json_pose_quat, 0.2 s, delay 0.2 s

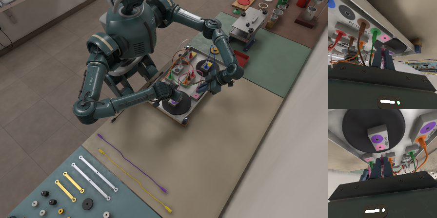R 395 -91 111, 1 64 -77, -100 1 0, 9. L 474 -7 112, -56 -32 -77, 50 -87 0, 9. Base. Camera 703 -598 924, -32 41 -86, 79 61 0
{"right": {"position": [0.395, -0.091, 0.111], "rotation": [0.243, -0.664, 0.666, 0.239], "gripper": 0.009}, "left": {"position": [0.474, -0.007, 0.112], "rotation": [0.086, 0.908, 0.241, -0.331], "gripper": 0.009}, "base": [0.000, 0.000, 0.000]}

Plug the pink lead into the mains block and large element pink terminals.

{"right": {"position": [0.396, -0.092, 0.091], "rotation": [0.243, -0.662, 0.666, 0.244], "gripper": 0.000}, "left": {"position": [0.474, -0.008, 0.093], "rotation": [0.088, 0.908, 0.241, -0.332], "gripper": 0.000}}
